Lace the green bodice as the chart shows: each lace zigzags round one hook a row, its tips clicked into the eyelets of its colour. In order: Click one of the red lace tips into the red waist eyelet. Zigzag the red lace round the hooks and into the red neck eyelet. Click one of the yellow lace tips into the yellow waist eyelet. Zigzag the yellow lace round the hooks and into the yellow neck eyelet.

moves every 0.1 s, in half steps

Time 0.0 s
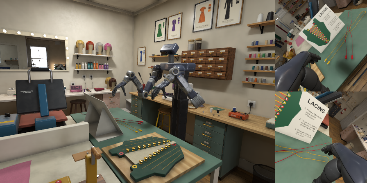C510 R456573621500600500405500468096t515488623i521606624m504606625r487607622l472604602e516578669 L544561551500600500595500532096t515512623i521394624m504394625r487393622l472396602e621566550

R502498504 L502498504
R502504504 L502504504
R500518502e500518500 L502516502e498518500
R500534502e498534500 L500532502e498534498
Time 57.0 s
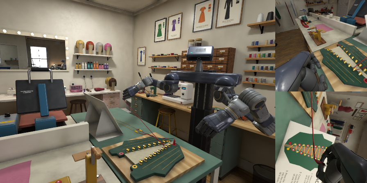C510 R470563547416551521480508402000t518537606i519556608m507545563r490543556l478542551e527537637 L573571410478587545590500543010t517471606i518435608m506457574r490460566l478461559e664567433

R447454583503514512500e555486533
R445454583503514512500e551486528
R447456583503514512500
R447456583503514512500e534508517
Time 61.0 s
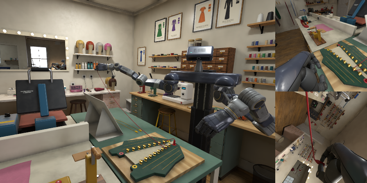C510 R390512663430509570429499429000t518537606i519556608m507545563r490543556l478542551e510534619 L572571410479587545590500543010t517471606i518435608m506457574r490460566l478461559e664567433

hold
hold
hold
R514506479500496498500
R526516453500494496500
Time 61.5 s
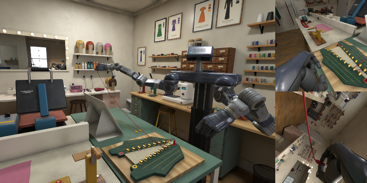C510 R391512661429509570430500428000t518537606i519556608m507545563r490543556l478542551e511536621 L572571410479587545590500543010t517471606i518435608m506457574r490460566l478461559e664567433

R534528431497492494500
R540532414497490492500e536558539
R546536405497492492500
R548538405497492492500
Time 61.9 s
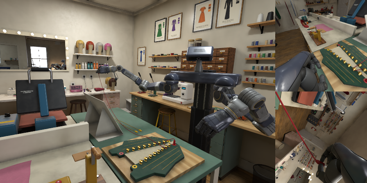C510 R399520643425514565435503424000t518537606i519556608m507545563r490543556l478542551e518550630 L572571410479587545590500543010t517471606i518435608m506457574r490460566l478461559e664567433

R548536407497490494500
R550538409497492494500
R554538413497490492500
R559536416497488490500e519530506
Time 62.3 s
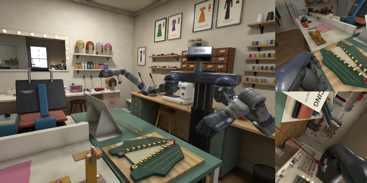C510 R409529623422518559440504420000t518537606i519556608m507545563r490543556l478542551e523561632 L572571410479587545590500543010t517471606i518435608m506457574r490460566l478461559e664567433

R561536418495486488500e521524508
R565536420495484486500
R565538422495484486500
R565538422497486488500
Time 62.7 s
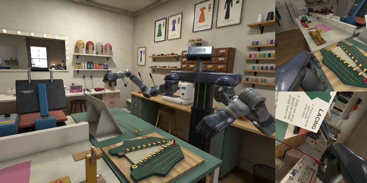C510 R421536607418526551449507414000t518537606i519556608m507545563r490543556l478542551e528567633 L573571410479587545590500543010t517471606i518435608m506457574r490460566l478461559e664567433

R565538422497488488500
R567538422497488488500e510520499
R567538422497488488500
R565538422495488490500t503520488i505479482
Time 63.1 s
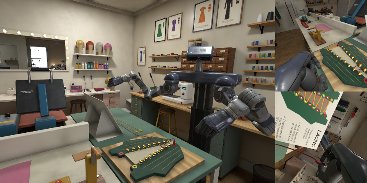C510 R435545589416534543458509410000t518537606i519556608m507545563r490543556l478542551e530572632 L572571410479587545590500543010t517471606i518435608m506457574r490460566l478461559e664567433

R563538420495488490500
R561540420497488490500
R559540420497490490500e490516483
R559540420497490490500e486512479
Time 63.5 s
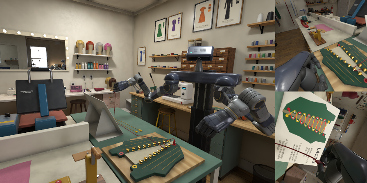C510 R449555571415541534466509406000t518536607i519556608m507545563r490543556l478542551e529578629 L572571410479587545590500543010t517471606i518435608m506457574r490460566l478461559e664567433

R559540420497488490500e486514477
R557540421497486490500
R555540421497484488500
R555540419497484486500
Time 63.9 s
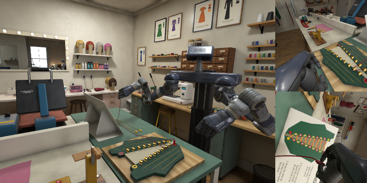C510 R463565550416548524478509403000t518536607i519556608m507545563r490543556l478542551e526581623 L573571410478587545590500543010t517471606i518435608m506457574r490460566l478461559e664567433

R553540417495486488500
R551542417495488490500e474514458
R553542419497488490500
R553540419497488490500
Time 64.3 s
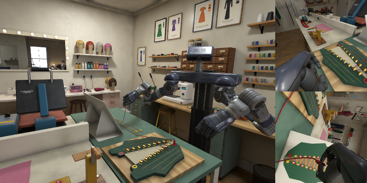C510 R473574534418555515487508401000t518536607i519556608m507545563r490543556l478542551e521585613 L573571410478587545590500543010t517471606i518435608m506457574r490460566l478461559e664567433

R553542417497488490500
R551542417497486490500
R551542417495486490500
R551542419495488490500
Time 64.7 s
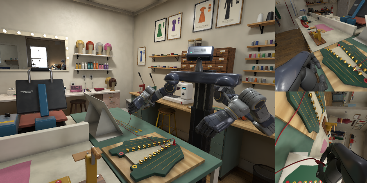C510 R486585512422562505498506400000t518536607i519556608m507545563r490543556l478542551e517589601 L573571410478587545590500543010t517471606i518435608m506457574r490460566l478461559e664567433

R553542419497488490500e487510441
R551542417497488490500
R551540417497488490500
R551542419495486490500
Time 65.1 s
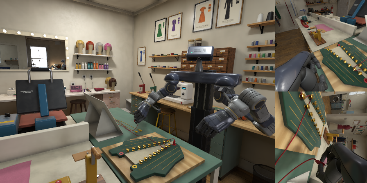C510 R497595493427568497507504400000t518536607i519556608m507545563r490543556l478542551e515592587 L573571410478587545590500543010t517471606i518435608m506457574r490460566l478461559e664567433

R551542419495486490500
R551540419497488490500
R549536423497490492500e501500442
R548530429495492494500e503498444
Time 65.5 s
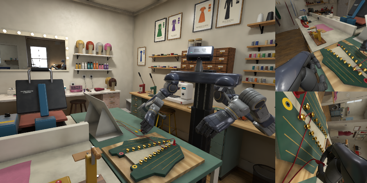C510 R507603476432572491516502401000t518536607i519556608m507545563r490543556l478542551e516594573 L573571410478587545590500543010t517471606i518435608m506457574r490460566l478461559e664567433

R548520431e506496435
R550512431e507492427
R552506431498498500500
R552502431
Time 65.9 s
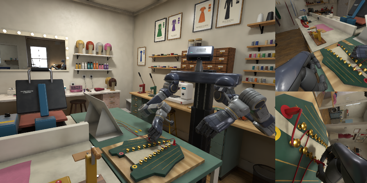C510 R520608458433573488518500402000t518536607i519556608m507545563r490543556l478542551e518592557 L573571410478587545590500543010t517471606i518435608m506457574r490460566l478461559e664567433

R552498431
R552498431
R551502437
R545506442e524476438
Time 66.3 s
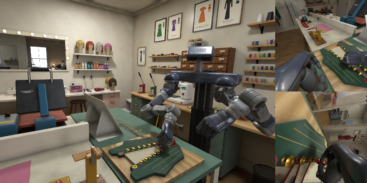C510 R531608443433573488518500402000t518536607i519556608m507545563r490543556l478542551e523588541 L573571409478587545590500543010t517471606i518435608m506457574r490460566l478461559e664567433

R538510450
R529512461
R516506480
R506500495
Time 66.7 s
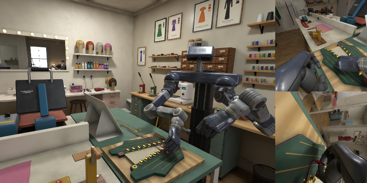C510 R538610434433573487518500402000t518536607i519556608m507545563r490543556l478542551e528585532 L573571409478587545590500543010t517471606i518435608m506457574r490460566l478461559e664567433

hold
hold
hold
hold
R498500504
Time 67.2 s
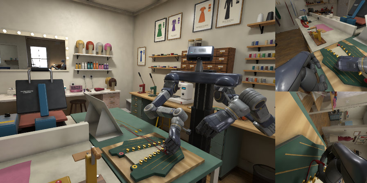C510 R538610433433573487519500402000t518536607i519556608m507545563r490543556l478542551e528585532 L573571410478587545590500543010t517471606i518435608m506457574r490460566l478461559e664567433

R497500506
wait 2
R500500502
hold
R496500502
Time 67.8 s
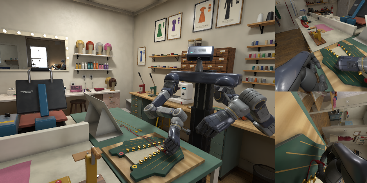C510 R537611434433573487519500402000t518536607i519556608m507545563r490543556l478542551e527585533 L573571410478587545590500543010t517471606i518435608m506457574r490460566l478461559e664567433

R480500498
R461500495502502500500
R451498496
R452494504
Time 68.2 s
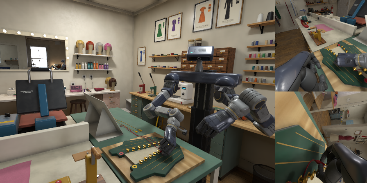C510 R530611432433574488518501402000t518536607i519556608m507545563r490543556l478542551e526584534 L573571410478587545590500543010t517471606i518435608m506457574r490460566l478461559e664567433

R460486524
R466480541
R461484558e470510551
R456492570e470514563
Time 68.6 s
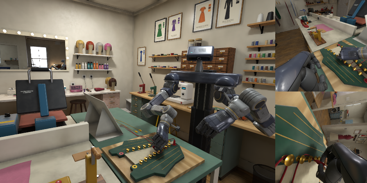C510 R521608440433574488518500402000t518536607i519556608m507545563r490543556l478542551e520586542 L573571410478587545590500543010t517471606i518435608m506457574r490460566l478461559e664567433

R453496575500500502500e474518571
R451494575e480518570
R450486573e482512570
R450474573500502500500e484506568
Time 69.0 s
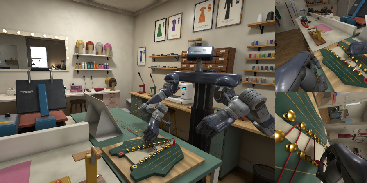C510 R510606456433573487518500402000t518536607i519556608m507545563r490543556l478542551e515590558 L573571410478587545590500543010t517471606i518435608m506457574r490460566l478461559e664567433

R452458573496504502500e486502564
R454450572492506505500e491502561
R454452572487512509500e502512564
R455454574481514512500e514520567
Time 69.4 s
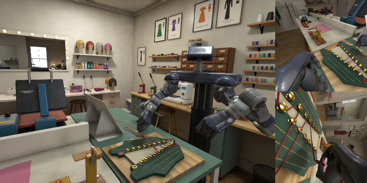C510 R500596472429569486513494401000t518536607i519556608m507545563r490543556l478542551e514591573 L573571410478587545590500543010t517471606i518435608m506457574r490460566l478461559e664567433

R455450576483512512500e514516567
R453446577487510509500e510504563
R453444577489510507500e507496560
R453442577491508507500
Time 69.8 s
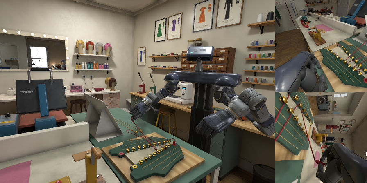C510 R489585488423562485506483402000t518536607i519556608m507545563r490543556l478542551e517594588 L573571410478587545590500543010t517471606i518435608m506457574r490460566l478461559e664567433

R453440575492506505500
R453440575494506505500
R455440574494506505500
R455440574494504505500
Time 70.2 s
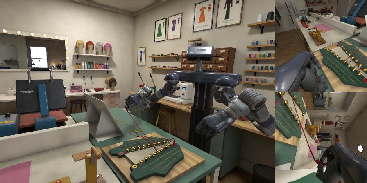C510 R480573502421559485503479402000t518536607i519556608m507545563r490543556l478542551e518590601 L573571410478587545590500543010t517471606i518435608m506457574r490460566l478461559e664567433

R453440577494504503500e503468556
R453440577494504503500e503464554
R453440575494504505500e506470548
R453440575494504505500e508474541
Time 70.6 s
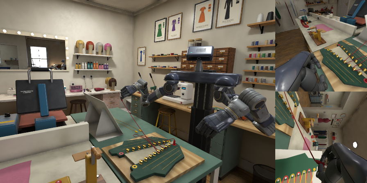C510 R468558521418556484501474403000t518536607i519556608m507545563r490543556l478542551e519583613 L573571410478587545590500543010t517471606i518435608m506457574r490460566l478461559e664567433

R455440574494506505500e508472539
R455440574492506505500
R453442577492504505500
R453444577492504505500
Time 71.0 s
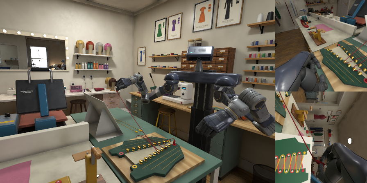C510 R458547535416553485498470405000t518536607i519556608m507545563r490543556l478542551e521578621 L573571410478587545590500543010t517471606i518435608m506457574r490460566l478461559e664567433

R453446577492506505500
R451446577494506505500
R449448577494506505500e502474520
R449452579492506505500
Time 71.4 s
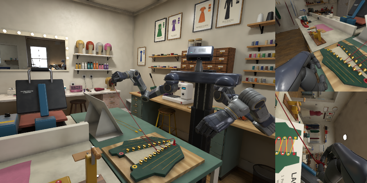C510 R446533554414549485496464407000t518536607i519556608m507545563r490543556l478542551e522573625 L572571410478587545590500543010t517471606i518435608m506457574r490460566l478461559e664567433

R449454581492506505500
R449454579492504505500
R447456579493506507500
R447458579493506507500e490472505
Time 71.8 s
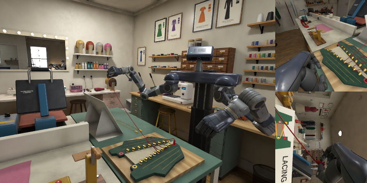C510 R433523571412545486493458409000t518536607i519556608m507545563r490543556l478542551e521568626 L572571410478587545590500543010t517471606i518435608m506457574r490460566l478461559e664567433

R449456579492506505500
R449454581492508505500
R449456579493506507500
R449458579493506507500
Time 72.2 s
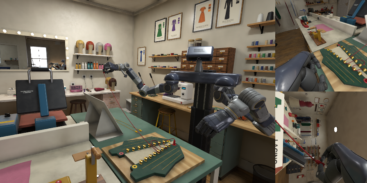C510 R421513589410541487491453412000t518536607i519556608m507545563r490543556l478542551e517560626 L572571410478587545590500543010t517471606i518435608m506457574r490460566l478461559e664567433

R449460575492506505500e483450493
R454460570492506505500
R463466560494506505500
R470472547
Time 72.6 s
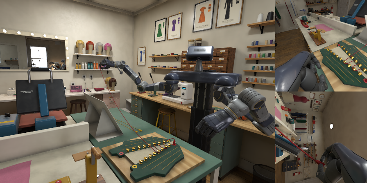C510 R410505604408537488490448415000t518536607i519556608m507545563r490543556l478542551e513549624 L572571410479587545590500543010t517471606i518435608m506457574r490460566l478461559e664567433

R475474538
R483478530
R493486517
hold
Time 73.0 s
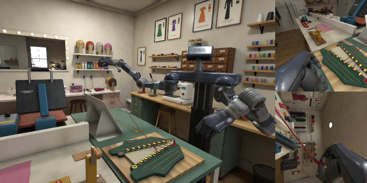C510 R406501610408537489489448415000t518536607i519556607m507545563r490543556l478542551e511540622 L572571410479587545590500543010t517471606i518435608m506457574r490460566l478461559e664567433

hold
hold
hold
R504498500
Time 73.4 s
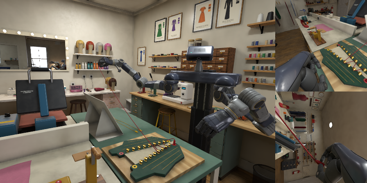C510 R406501610408537489489448415000t518536607i519556607m507545563r490543556l478542551e511540622 L572571410479587545590500543010t517471606i518435608m506457574r490460566l478461559e664567433

R506498497
hold
hold
hold
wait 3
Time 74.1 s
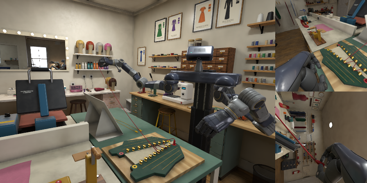C510 R406501610408537489489448415000t518536607i519556607m507545563r490543556l478542551e511540622 L572571410479587545590500543010t517471606i518435608m506457574r490460566l478461559e664567433

R510510477502498500500
R516524450504496498500
R520534430504496498500e505550506
R524540415506494497500
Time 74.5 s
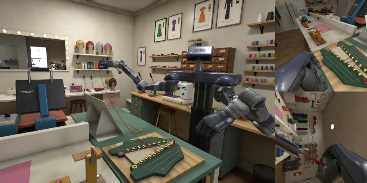C510 R409507598409539488490450414000t518536607i519556607m507545563r490543556l478542551e512548622 L572571410479587545590500543010t517471606i518435608m506457574r490460566l478461559e664567433

R528544409506494497500
R532544409506494497500
R536546412506496497500
R543548418506496495500e512544499
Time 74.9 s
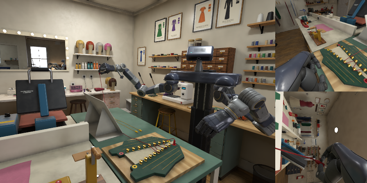C510 R416518578410541487492455411000t518536607i519556607m507545563r490543556l478542551e513560621 L572571410479587545590500543010t517471606i518435608m506457574r490460566l478461559e664567433

R549548421508492495500e512536501
R553546425510490495500e512530501
R560546428509490493500e512528501
R564546432509490493500e512528499
